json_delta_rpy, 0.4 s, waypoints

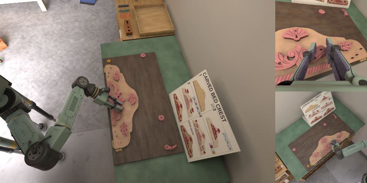R 745 70 87, 77 -21 -60, -8 -97 23, 25. Base. Camera 836 -289 1004, 2 45 -90, 100 2 3

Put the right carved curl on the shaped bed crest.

{"arm": {"position": {"x": -3.7, "y": -104.7, "z": -1.4}, "rotation": {"roll": -0.3, "pitch": 0.1, "yaw": -18.7}, "grip": 0.00}, "base": {"forward": 0.1, "left": 0.1, "turn_left": 0.0}}
